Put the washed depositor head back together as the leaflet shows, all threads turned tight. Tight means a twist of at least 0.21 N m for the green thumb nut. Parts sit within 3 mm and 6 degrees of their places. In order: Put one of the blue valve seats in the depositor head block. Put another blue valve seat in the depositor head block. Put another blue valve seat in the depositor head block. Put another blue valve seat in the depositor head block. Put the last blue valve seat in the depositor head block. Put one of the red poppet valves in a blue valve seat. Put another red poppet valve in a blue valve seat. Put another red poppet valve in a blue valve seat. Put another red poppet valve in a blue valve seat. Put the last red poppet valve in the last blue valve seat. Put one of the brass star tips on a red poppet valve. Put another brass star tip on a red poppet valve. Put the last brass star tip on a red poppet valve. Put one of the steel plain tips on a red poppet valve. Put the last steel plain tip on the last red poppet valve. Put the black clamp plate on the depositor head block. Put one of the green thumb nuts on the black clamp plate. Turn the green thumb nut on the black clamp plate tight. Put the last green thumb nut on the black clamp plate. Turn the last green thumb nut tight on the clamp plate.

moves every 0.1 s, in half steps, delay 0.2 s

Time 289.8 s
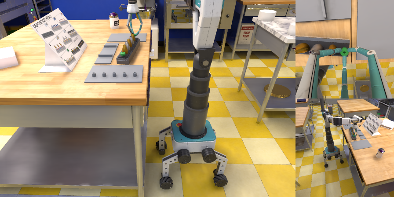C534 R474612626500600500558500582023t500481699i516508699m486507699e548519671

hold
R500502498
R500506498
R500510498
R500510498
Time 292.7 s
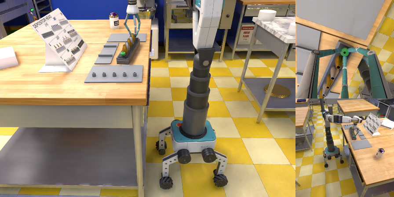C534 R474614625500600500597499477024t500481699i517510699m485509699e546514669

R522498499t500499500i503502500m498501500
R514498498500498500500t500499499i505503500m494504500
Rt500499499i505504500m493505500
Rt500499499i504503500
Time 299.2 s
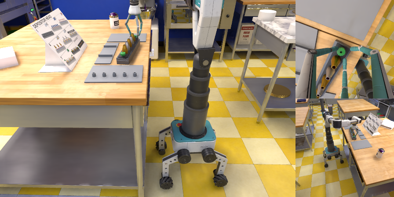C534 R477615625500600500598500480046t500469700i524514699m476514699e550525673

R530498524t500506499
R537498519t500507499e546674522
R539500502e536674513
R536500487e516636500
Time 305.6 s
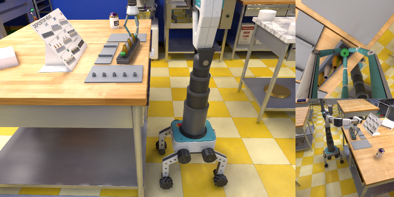C534 R474616625501600500600500510029t500479700i518511700m483512699e547521672

R504498497500374500500t500506500i495497500m503496500
R502498498500414500500t500506500i495497500m504496500
Rt500506500i495497500m504497500
Rt500501500i499499500m504497500
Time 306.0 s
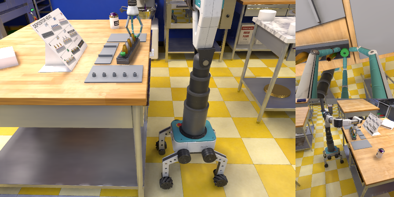C534 R474616625500600500568500574030t500479700i518510700m481511700e547523672

R502496498500514500500m504497500
R502496498500560500500t500505498i494496498m504498498
R502496498500602500500t500513496i484491494m513492495
R502498498500630500500t500518494i478488491m519488492e504502501
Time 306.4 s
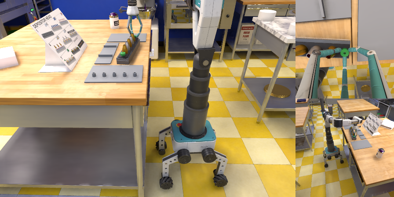C534 R474616625501600500561500579026t500480700i518510700m484509700e547524672

R502496498502642500500i478490492
R502496498502646500500m517486492
R502496498502628500500t500516495m516485492
R502496498500586500500m516484492
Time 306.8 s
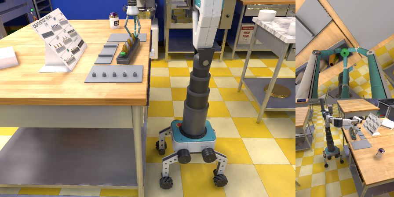C534 R474616625501600500597500523023t500482699i516508699m486511699e547522672

hold
Rt500517495i477490492m517483492
Rt500519493i475489490m519482490
Rt500521492i472487488m522480488
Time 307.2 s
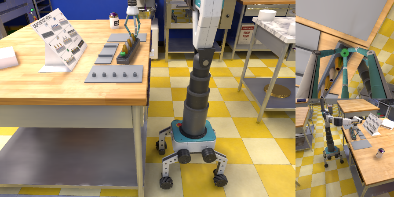C534 R474616625501600500597499478023t500482699i516508699m486511699e546520671

Rt500522492i471487488m523479488
hold
hold
R504494497
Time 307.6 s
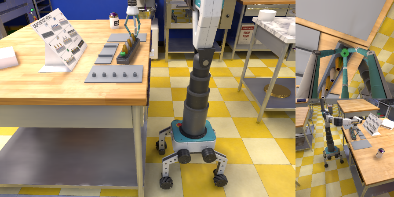C534 R474616625501600500597499477022t500483699i515509699m486510699e546520671

hold
Rm523478487
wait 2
Rt500512496i484492494m513488494
R504494497500494500500t500501500i499499500m501499500
R504494497500456502500t500499500i501501500m499501500e509518507
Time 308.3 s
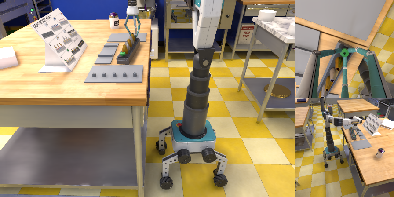C534 R474616625501600500597499477022t500482699i515509699m486510699e547521671

R504496497500414502500t500499500i501501500m499501500
R504496497500380502500t500499499i501501499m499501499e505528507
R502498498502364500500t500498500i502501500m498501500
R502498498502358500500t500495500i505503500m495502500
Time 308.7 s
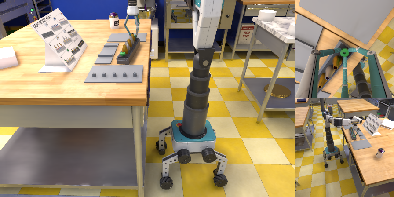C534 R474616625500600500600500503027t500479699i517511700m484511699e547522672

R502498498500362500500t500498500i498498500m501498500
R502498498500398500500i496497500m503497500
R502498500500440500500t500499500
R502498498500474500500i500500499m503498501
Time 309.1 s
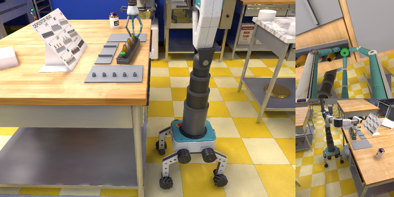C534 R474616625500600500572500570032t500476699i518511700m482511699e547523672

R502496498500498500500i501500499m504498500
R502496498500542500500i498499499m501500499
R502498498500586500500t500508498i487493497m511494496e505510503
R502498498500622500500t500517495i477487492m520488491
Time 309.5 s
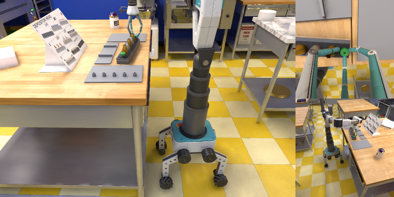C534 R474616625501600500559500580030t500475699i518510699m485509700e547523672

R501498496500638500500t500521493i472484488m527484488
R501496496500644500500t500517495i471487488m525482488
R499496496500640500500t500513496i478491492m517485492
R500496498500604500500t500504499i492498498m505494498
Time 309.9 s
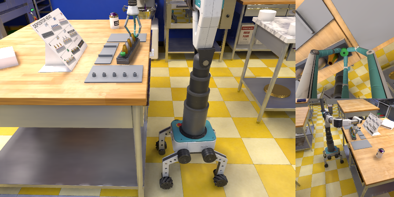C534 R474616625501600500595500531022t500480697i517505699m489511698e547523672

R500496500500552500500t500499500i500501500m498500500
R500496500500480500500t500498500i500502500m497500500
R502498498500422502500t500498500i501502500m497499500e507520507
R502498498500382502500t500497500i502502500m498499500
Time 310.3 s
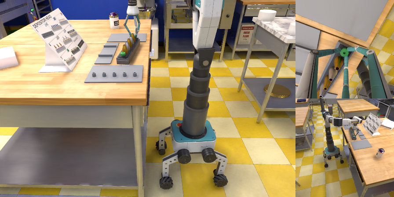C534 R474616625501600499598499480026t500479698i518506699m488514699e547521672

R502498498500364502500t500498500i502501500m498500500
R502496498500358500500t500501500e503522506
R502498498500362500500t500499502i496501500m500496500
R502498498500398500500t500501502i495500500m502495500
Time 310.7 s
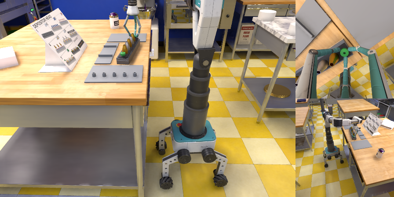C534 R474616625500600500592500539031t500476698i520508699m484513699e547523672

R504498497500440500500t500502501i495500500
Rt500505500i500501500m499500500
R501496496500498502500t500505500i501500500m499501500
R502498498500540500500t500501499i498498499m502499499
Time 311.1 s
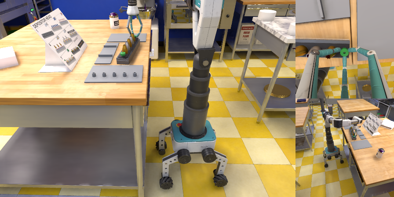C534 R474616626501600500560500580027t500478700i517510700m484509700e547524672

R502498498502586500500t500506498i488492496m511494497
R502498498500622500500t500509497i484491495m514492496
R502496498502638500500t500511496i483492494m515490494e500500500
R502496498500644500500t500514495i480494493m515487493
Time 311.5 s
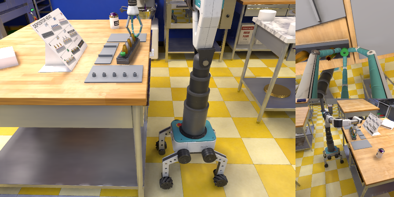C534 R474616625500600500577500564024t500480699i516508699m486510699e547524672

R502496498500640500500t500515495i477492492m517484492
R502496500500604500500t500517494i474491490m519482490
Rt500519494i472490489m522480489
Rt500520493i471489488m523479488
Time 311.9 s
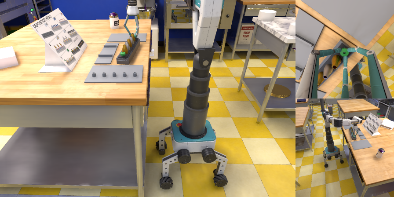C534 R474616625500600500600499494022t500481698i516507699m487511699e547523672

hold
Ri472489488
hold
Rt500515495i478492492m518484491
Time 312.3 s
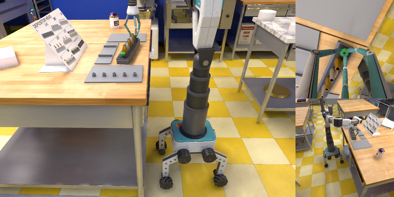C534 R474616625501600500597499477022t500481698i515508699m487510699e547522672

Rt500505499i493497498m506494498
R502496498500494500500t500499500i501500500m499500500
R502498498500456502500t500499500i501501500m499500500
R502498498500414502500t500498500i501501500m499500500
R502498498500378502500t500498500i501501500m499501500
R502496498500362500500t500496500i505502500m495503500
